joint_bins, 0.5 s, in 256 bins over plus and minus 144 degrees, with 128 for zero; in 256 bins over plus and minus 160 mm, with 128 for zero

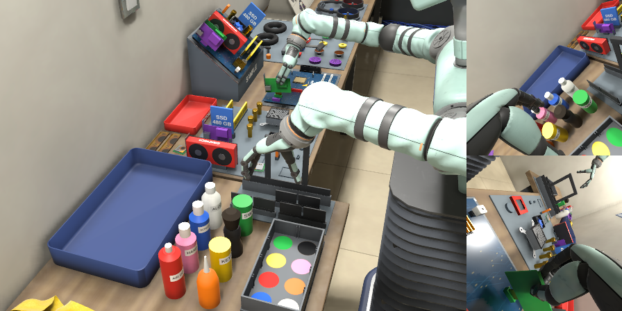R joints 53 64 -24 84 131 -84 -54, 593 -287 75, 34 11 -93, -1 99 11, 7, tips 13 30 104, 17 49 106, 4 50 105. L joints 70 128 -47 123 -91 66 -173, 425 407 234, -6 0 -100, -100 -1 6, 81, tips 13 10 103, 18 -89 104, 3 -90 105. Torso joints 159. Base. Camera 216 1151 841, 30 -76 -58, -94 -34 -4

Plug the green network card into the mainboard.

126 128 130 130 126 131 126 0 128 128 128 128 128 128 128 128 128 128 128 128 128 128 128 128 255 128 128 128 128 128 128 128 128 128 128 128 128 128
